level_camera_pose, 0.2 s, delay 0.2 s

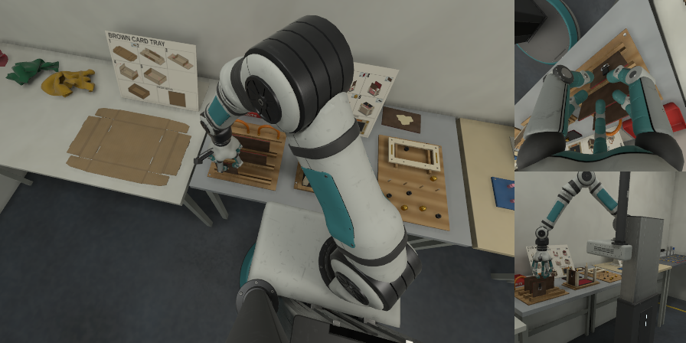R -109 787 381, 1 100 -1, 26 0 97, 44, tips 0 -30 147, 29 -9 147, 17 24 147, -17 24 147, -29 -9 146. Base. Camera 937, 0 92 39, 100 0 0
R473697345501600499526500597044t500500500i500500500m500500500r500500500l500500500 B500500500

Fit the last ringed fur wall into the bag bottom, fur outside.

R470700345500600499520501598043m501500500
